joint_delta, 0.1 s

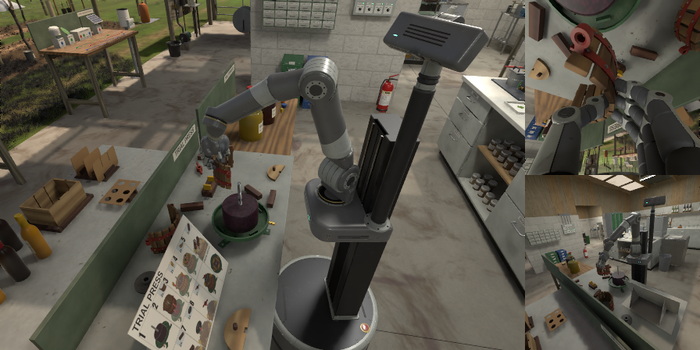R joints -32 16 -48 114 -25 48 -38, 550 -196 1050, 15 -40 -91, 94 34 0, 2, tips 0 -14 176, 30 9 178, 0 11 178, -30 9 178. Torso joints 743. Base. Camera 370 878 1790, -2 -79 -61, -100 2 1

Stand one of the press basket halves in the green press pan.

R446513500451474591560498t500526487i500488495m500484493r500488495 B500500500
